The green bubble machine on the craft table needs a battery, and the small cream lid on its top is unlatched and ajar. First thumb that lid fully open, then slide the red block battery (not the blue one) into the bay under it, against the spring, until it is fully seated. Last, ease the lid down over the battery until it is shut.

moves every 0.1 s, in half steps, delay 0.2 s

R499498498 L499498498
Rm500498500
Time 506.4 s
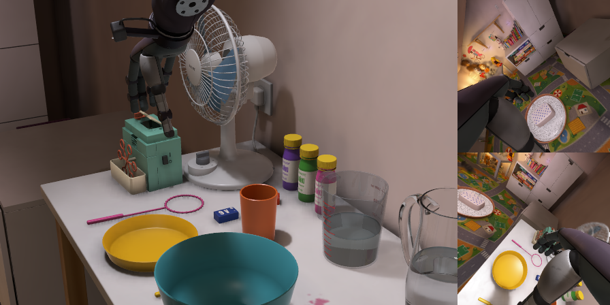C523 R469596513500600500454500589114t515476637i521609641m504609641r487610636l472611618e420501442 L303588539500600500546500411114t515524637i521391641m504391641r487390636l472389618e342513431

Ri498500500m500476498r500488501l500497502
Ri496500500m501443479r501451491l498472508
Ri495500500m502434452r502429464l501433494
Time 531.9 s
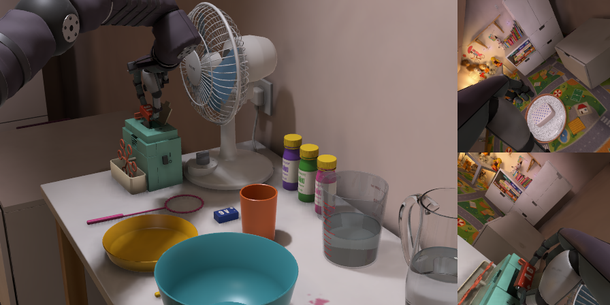C523 R454631622494597523449477583027t515510640i516565640m507538565r491536558l477535552e431558514 L303588539500600500546500411114t515524637i521391641m504391641r487390636l472389618e342513430

hold
R499502498
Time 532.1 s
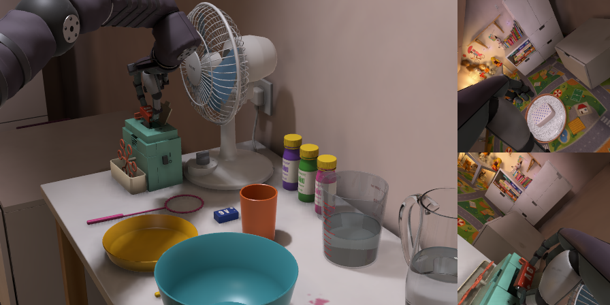C523 R454631622494597523449477583027t515510640i516565640m507538565r491536558l477535552e431558514 L303588539500600500546500411114t515524637i521391641m504391641r487390636l472389618e342513430

R500508500502502499500
R500514500
R499516498
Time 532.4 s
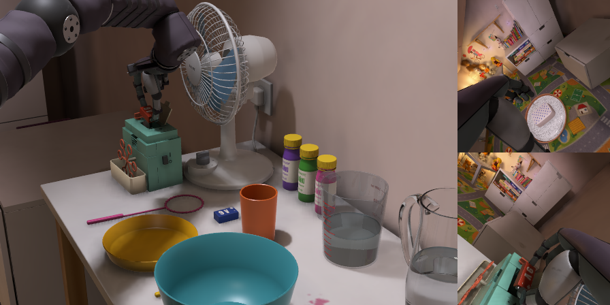C523 R454632622494597524449477583027t515510640i516565640m507538565r491536558l477535552e431559514 L303588539500600500546500411114t515524637i521391641m504391641r487390636l472389618e342513430

R498514497
R499512496
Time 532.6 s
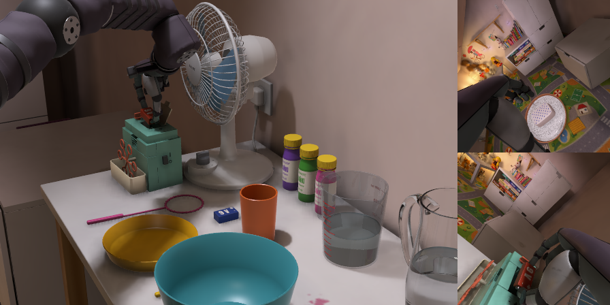C523 R454633622495597524449477583027t515510640i516565640m507538565r491536558l477535552e431559514 L303588539500600500546500411114t515524637i521391641m504391641r487390636l472389618e342513430

R500508497
R500504497
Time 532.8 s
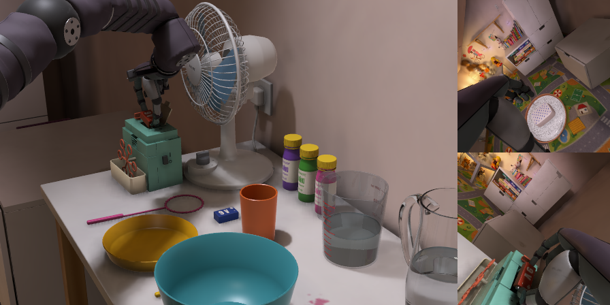C523 R454635622495597524449477583027t515510640i516565640m507538565r491536558l477535552e431560514 L303588539500600500546500411114t515524637i521391641m504391641r487390636l472389618e342513430

hold
hold
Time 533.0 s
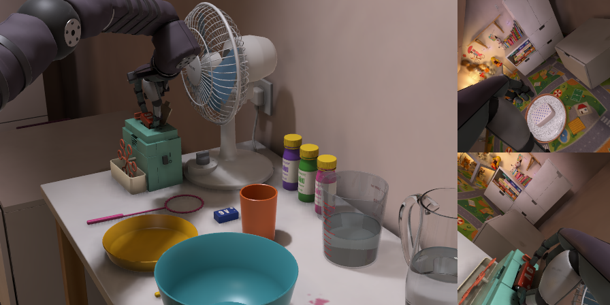C523 R454635622495597524449477583027t516510640i516565640m507538565r491536558l477535552e431560514 L303588539500600500546500411114t515524637i521391641m504391641r487390636l472389618e342513430

Rt500505500i500494499
Rt500499500i500499500
Rt500498500i500502500
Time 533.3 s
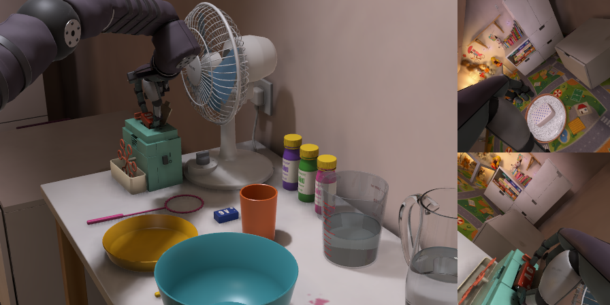C523 R454635622495597524449477583027t516510640i516566641m507538565r491536558l477535552e431560514 L303588539500600500546500411114t515524637i521391641m504391641r487390636l472389618e342513430

Rt500498500
hold
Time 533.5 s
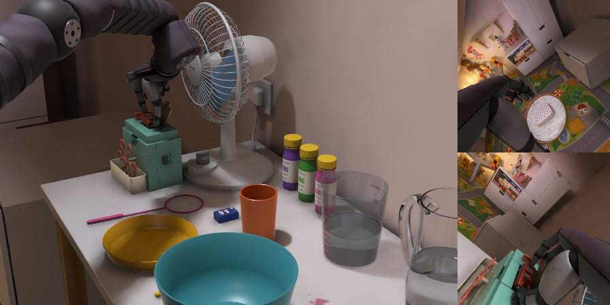C523 R454635622495597524449477583028t516509640i515567641m507538565r491536558l477535552e431560514 L303588539500600500546500411114t515524637i521391641m504391641r487390636l472389618e342513430

hold
R499498496t500498500
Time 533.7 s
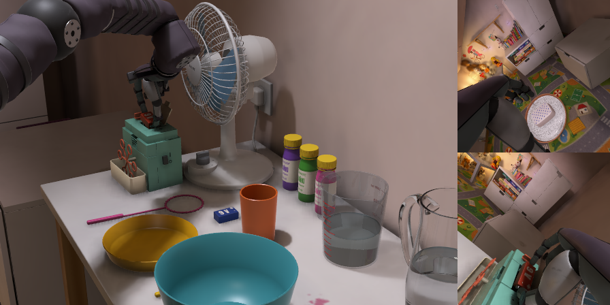C523 R454635622495597524449477583029t516509639i515568641m507538565r491536558l477535552e431560514 L303588539500600500546500411114t515524637i521391641m504391641r487390636l472389618e342513430

R499490496
R498482497503498500500
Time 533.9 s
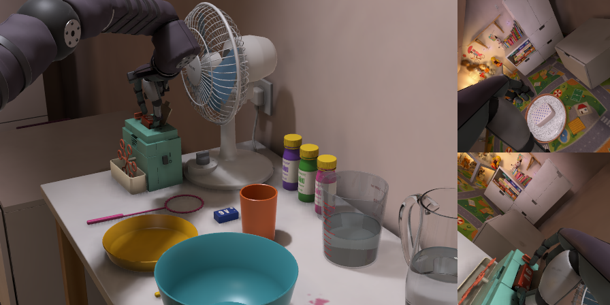C523 R454635622495597524449477583029t516509639i515568641m507538565r491536558l477535552e431560514 L303588539500600500546500411114t515524637i521391641m504391641r487390636l472389618e342513430

R496474501506498501500t500498500
R488470511511496502500t500492500i500513500m500498506r500498505l500498504
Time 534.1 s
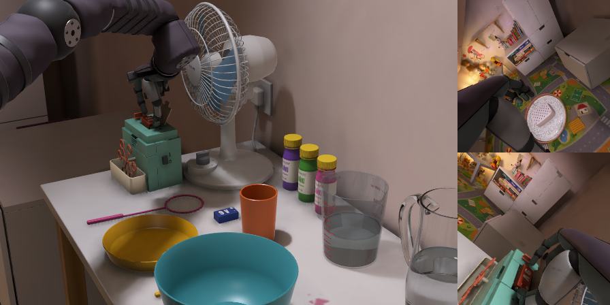C523 R454635622495597524449477583030t516507639i515568641m507538565r491536558l477535552e431560514 L303588539500600500546500411114t515524637i521391641m504391641r487390636l472389618e342513430

R482472523514496502500t500495500m500499507r500498506l500498505
R475474534516496501500m500499507r500498506l500498506
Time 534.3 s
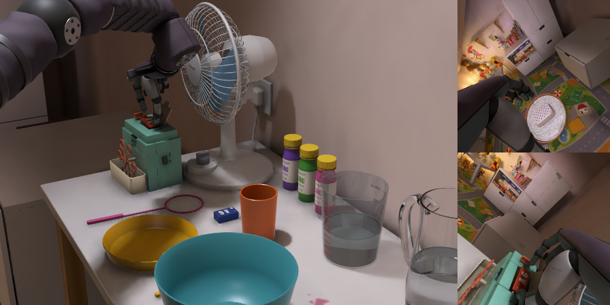C523 R454632623494596526449475582034t516505639i515571641m507537567r491535559l477535553e431559514 L303588539500600500546500411114t515524637i521391641m504391641r487390636l472389618e342513430

R470476540517496500500m500500507r500499507l500499506
R473480533514496499500m500499506r500498506l501499505
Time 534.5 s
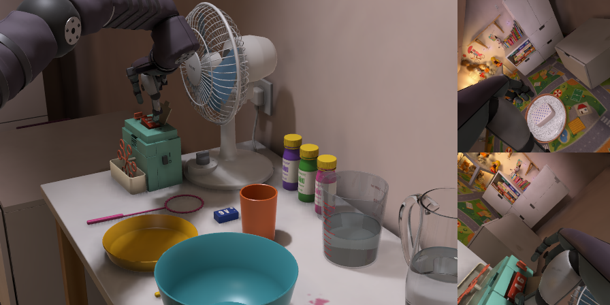C523 R452630626494595530448471580041t516502639i515580641m507537572r491534563l477533557e431559514 L303588539500600500546500411114t515524637i521391641m504391641r487390636l472389618e342513430

R481486522510498500500m500499505
Rm500499503
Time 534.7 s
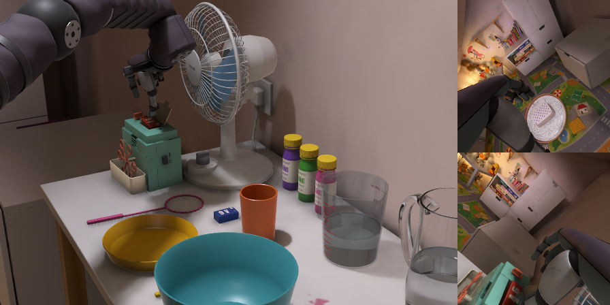C523 R450629629494594534447468578041t516502639i515581641m507536577r491533568l477532561e430561515 L303588539500600500546500411114t515524637i521391641m504391641r487390636l472389618e342513430

Rr500500501
hold
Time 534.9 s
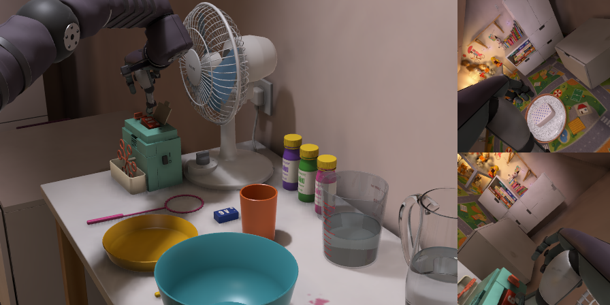C523 R449628631493593536447466578041t516502639i515581641m507535579r491532569l478532562e430561515 L303588539500600500546500411114t515524637i521391641m504391641r487390636l472389618e342513430

hold
R507500482
R514504469
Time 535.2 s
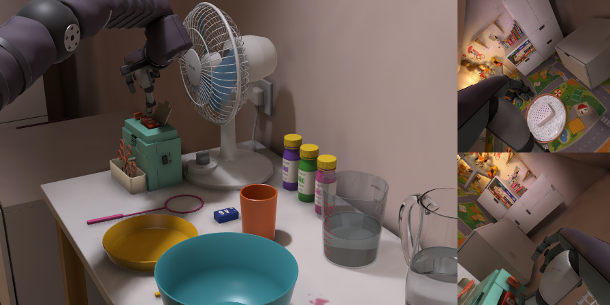C523 R449628631493593536447466578041t516502639i515581641m507535580r491532570l478532562e430561515 L303588539500600500546500411114t515524637i521391641m504391641r487390636l472389618e342513430

R519510463
R516512468
